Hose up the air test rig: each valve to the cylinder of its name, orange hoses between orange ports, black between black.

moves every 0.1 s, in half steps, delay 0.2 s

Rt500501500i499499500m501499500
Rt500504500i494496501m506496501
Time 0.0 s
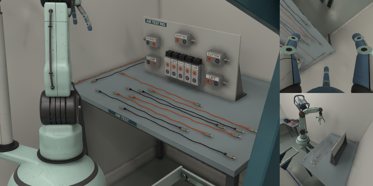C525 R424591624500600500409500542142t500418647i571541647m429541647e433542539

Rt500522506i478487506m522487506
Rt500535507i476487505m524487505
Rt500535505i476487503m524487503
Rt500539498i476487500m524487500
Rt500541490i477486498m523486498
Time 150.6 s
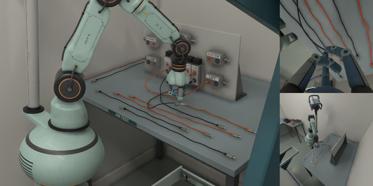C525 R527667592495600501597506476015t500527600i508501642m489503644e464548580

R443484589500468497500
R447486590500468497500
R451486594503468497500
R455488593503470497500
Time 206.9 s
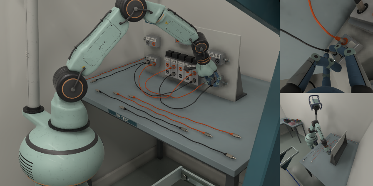C525 R576670634529591528566459563026t500529602i515509646m485509647e488567592

R491508489503500497500
R494508492503500497500
R496504496
hold
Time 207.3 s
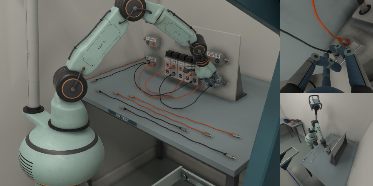C525 R575672632531590530565457563026t500528602i515509646m485509647e488566591

hold
hold
Ri493496500m508495499
Ri487493494m513492493
Ri487492493m514492492
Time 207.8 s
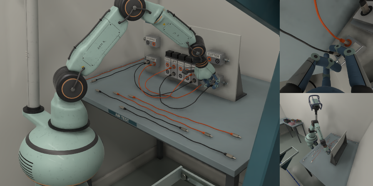C525 R574672632531590530565456562026t500528602i515509646m485509647e488566590

Ri486492491m514492491
Ri486493490m514493490
Ri485495490m514494490
Rt500500498i487496492m513495491
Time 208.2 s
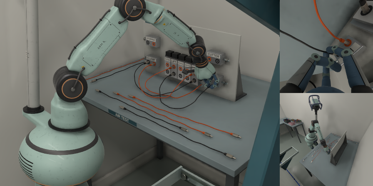C525 R575672632531590530565456563013t500528602i507502643m493502643e488566591

Rt500499497
Ri488497493m512496492
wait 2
R500500500
R503498503
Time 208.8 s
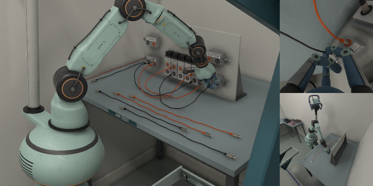C525 R575672632532590530565456563011t500527599i507501642m494502642e488566591

R509498508
R512498511t500501503
R513500512
R514502514t500500499i489502496m511501495
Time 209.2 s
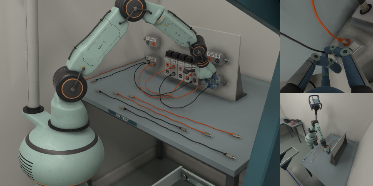C525 R576672633531590530565457563012t500527600i506497640m493497640e488567591

R517500517i490504497m510503496
R519500518i491506498
R520500519i492508500m509507499
R522500518
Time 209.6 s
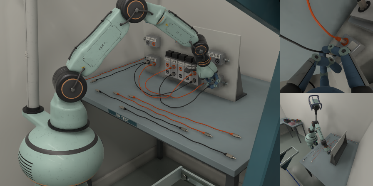C525 R577672635531590530565457563018t500527599i506490638m493491638e490569592

R520502517501500499500
hold
hold
hold
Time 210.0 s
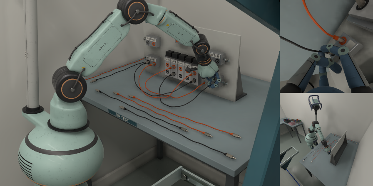C525 R579672636531590530565457563021t500527599i507488637m493488638e491570593

hold
R503500503
R494500494
R490500490
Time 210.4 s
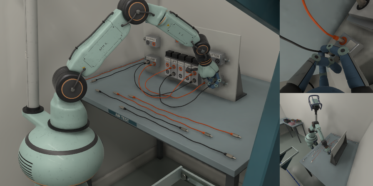C525 R578672636531590530565457563019t500527599i507489638m493490638e490569592

R490500490m510506497
R491500492i491505497m511503495
R491498492t500500501i490504496m512500493
Rt500501502i489503496m513498492
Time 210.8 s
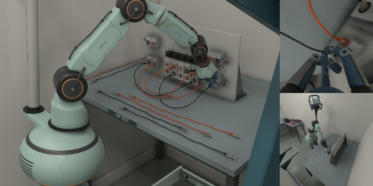C525 R576672634531590531565456563011t500527599i507499642m493499642e489567591

Ri488503495m515495490
Rt500501502i487503495m517493489
hold
Rt500499499i505504501m500501499
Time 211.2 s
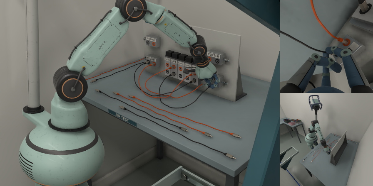C525 R576672633531590530565456563012t500528601i506502643m493503643e488567591

Rt500499498i507504500m493504500
hold
Ri507504499m493503499
Ri506504501m493504501
Rt500500501i503502503m497503503
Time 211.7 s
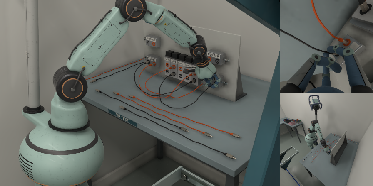C525 R576672633531590530565456563020t500528600i512506643m488506643e488566591

Ri500501503m500501503
Rt500501502m501500503
Rt500501502i498500501
hold
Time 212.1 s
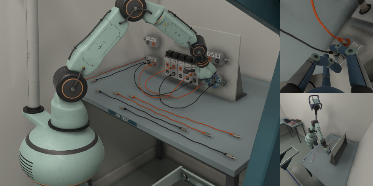C525 R576672633531590530565456563027t500528601i516509646m484509645e488566591

hold
hold
R497486497
R491470495
R484456490
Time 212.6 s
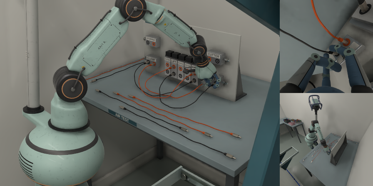C525 R575671633531590531565456563026t500529602i515509646m485508647e488566591

R477450486
R461444485
R443444487499496501500
R423452493497486503500
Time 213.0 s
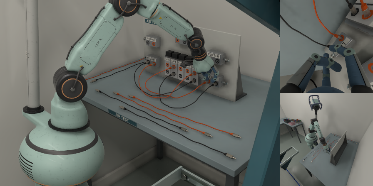C525 R570660630532590531565456562026t500529602i515509646m485508647e480559588

R412464502496478504500
R408474509494472506500
R406482515492466506500
R408490518492466506500
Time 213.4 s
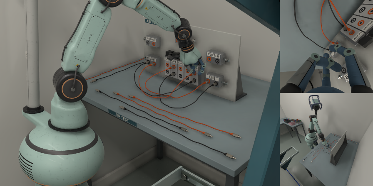C525 R551651630525591532555459573026t500529602i515509646m485508647e466549584

R413494522492466506500
R420498523492464506500
R424500524492464506500
R426502526493464504500
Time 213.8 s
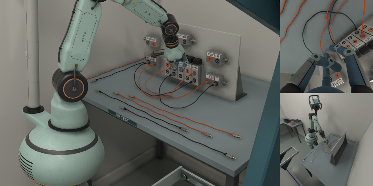C525 R532650634514594531535466587026t500529602i515509646m485508647e456545583

R428502526493466504500
R428502526492466503500
R430502527490466502500
R431504528492466500500
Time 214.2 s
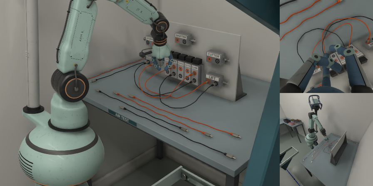C525 R515650640504596528512472595026t500529602i515509646m485508647e451544582

R431506528493464502500
R434508528493466502500
R431508531492466500500
R431508531490466499500
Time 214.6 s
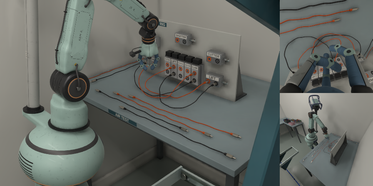C525 R500651645497598522486478597026t500529602i515509646m485508647e448543583

R430508533493466499500
R429510534493466499500
R429512534491466497500
R426516537491466497500
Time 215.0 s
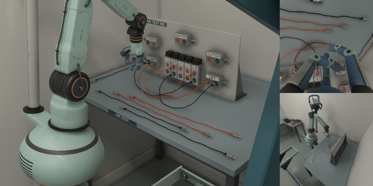C525 R484653652494599514461485591026t500529602i515509646m485508647e446543585

R422516539494466497500
R417518540494466497500
R416522542494466497500
R416528544496468496500
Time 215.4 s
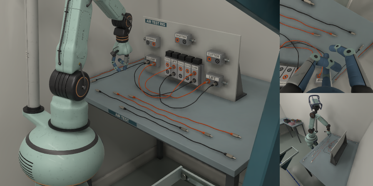C525 R467657660495600507438492578026t500529602i515509646m485508647e445544590

R418530543496472496500
R429532537497480497500
R440534531499488499500
R452534524
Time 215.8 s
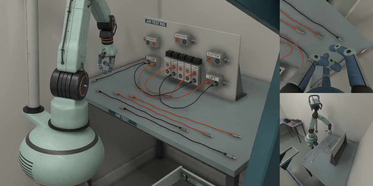C525 R449663669498600502423497564026t500529602i515509646m485508647e443547600

R464536518
R479532510
R490526504
R496516502
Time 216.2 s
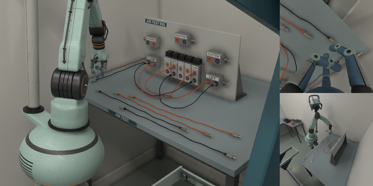C525 R441671673498600502422497562026t500529602i515509646m485508647e441550607

hold
hold
hold
R498514493500504500500
R498530487500510500500
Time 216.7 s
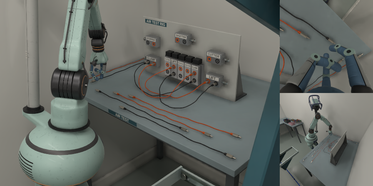C525 R441673673498600502422497562026t500529602i515509646m485508647e441551609

R498540487501514501500
R497546486501514501500
R497544492500510500500
R498540496
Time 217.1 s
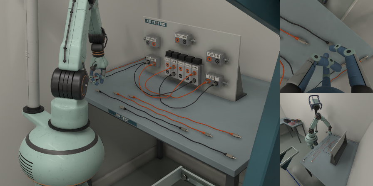C525 R440681671497600503428496569026t500529602i515509646m485508647e442553612

R500530497
R501522499
R500514500
R500510500
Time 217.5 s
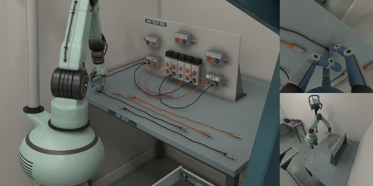C525 R440688670497600502429497571026t500529602i515509646m485508647e442556616

hold
hold
Rm501501500
hold
Ri494497500m499502500
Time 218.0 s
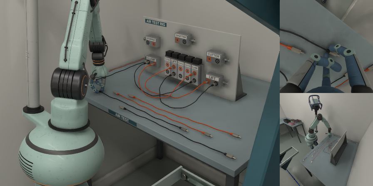C525 R440689670497600503429496570026t500529602i515509646m485509647e442557617

Ri489493494m506497500
Ri488493493m512493493
Ri488493493
Ri488495492m512493493
Ri487497492m512494493
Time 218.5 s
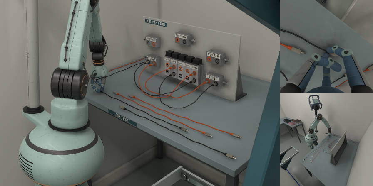C525 R440689670497600502429496570017t500529602i508502643m489506645e442557617

Rm513496492
Rt500499498m513497493
hold
Rt500499498m511498495
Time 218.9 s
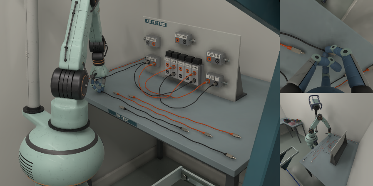C525 R440689670497600502429496570015t500529602i508499642m490503643e442557617

hold
hold
Ri506503500m494503500
hold
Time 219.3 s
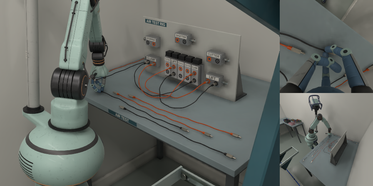C525 R440689670497600502429496570015t500528600i508499642m490503643e442557617

Rt500500501m494503499
Rt500501502i508506502m493505501
Rt500501501i504506503m498503502
Rt500500498i501505503m501502502
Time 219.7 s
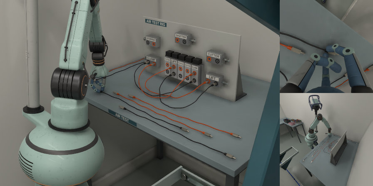C525 R440689670497600502429496570022t500527601i513502642m485506642e442557617

Rm503500502
Rt500499498i499502502m502500502
hold
Ri499501501
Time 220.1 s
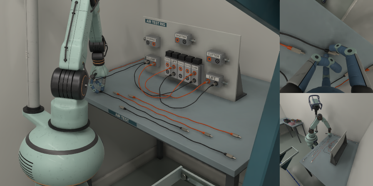C525 R440689670497600502429496570026t500528599i516508645m484508645e442557617

Rt500500501
hold
R500500500500498500500t500501501
R504500498500484500500t500501502
R508498497500472500500t500501502
R507500498500480500500t500500502
